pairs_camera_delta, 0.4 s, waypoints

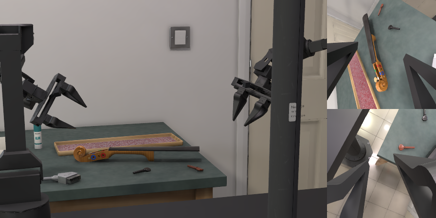R 215 30 1487, -49 87 -8, -75 -38 54, 36. L -238 19 1476, 80 49 34, -38 86 -35, 66. Camera 461, -1 -98 -18

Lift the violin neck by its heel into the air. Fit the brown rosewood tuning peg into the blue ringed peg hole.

R: position x=-27 y=+33 z=+4 rotation rx=+16.8 ry=-15.1 rz=-9.3 | L: position x=+50 y=+21 z=+45 rotation rx=+20.2 ry=+22.9 rz=+17.4
